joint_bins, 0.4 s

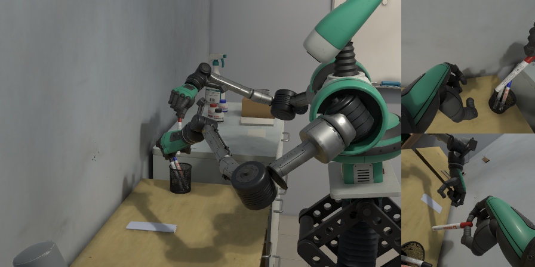R joints 58 46 -29 83 107 -75 -72, 581 -195 270, 33 36 -87, 1 92 38, 1, tips 17 34 106, 19 56 108, 7 45 63, -10 43 56, -22 41 51. L joints 59 28 -59 103 34 -56 83, 562 -67 193, 7 -66 -75, -100 -7 -3, 18, tips 16 -23 107, 17 -70 107, 6 -43 74, -10 -40 66, -22 -39 60. Torso joints 239. Camera 163 1657 753, 17 -95 -27, -98 -18 1

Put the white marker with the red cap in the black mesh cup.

171 115 96 120 84 102 150 0 128 128 128 128 128 128 128 128 128 128 128 128 128 128 128 124 135 129 132 130 132 126 48 128 128 128 128 128 128 128 128 128 128 128 128 128 128 128 128
